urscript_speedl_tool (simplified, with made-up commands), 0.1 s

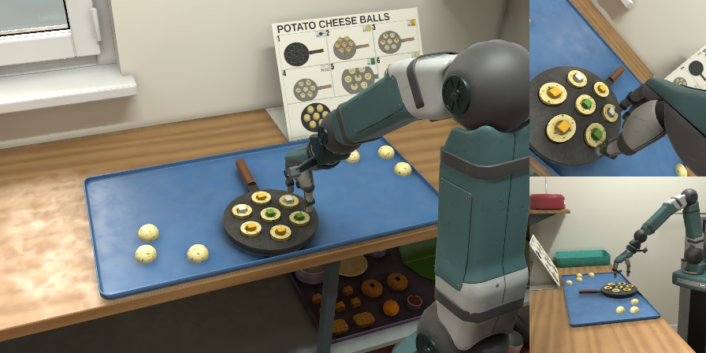R 76 683 919, 2 100 1, -41 0 91, 42, tips 15 10 127, 16 85 128, 5 49 101. Base. Camera 775, 0 57 82, 100 -1 0

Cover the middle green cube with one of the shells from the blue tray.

speedl(in_tool([0.000, 0.000, 0.000, 0.00, 0.00, 0.00]), a=5)
rq_move(0)
set_thumb([0.000, -0.020, -0.004])
set_index([0.017, 0.016, 0.001])
set_middle([0.016, 0.071, 0.010])
set_base([0.000, 0.000, 0.00])
